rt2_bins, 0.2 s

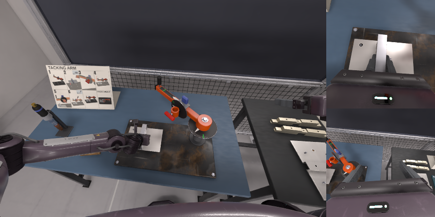R 382 -463 454, 74 -13 -66, -7 -99 11, 110. L 507 73 78, 59 -13 -79, -21 -98 0, 25. Base. Head -5 50. Camera 131 -9 767, 63 -6 -77, -9 -100 0

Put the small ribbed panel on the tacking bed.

0 128 128 128 128 128 128 0 128 128 121 128 128 128 255 128 128 128 128 128
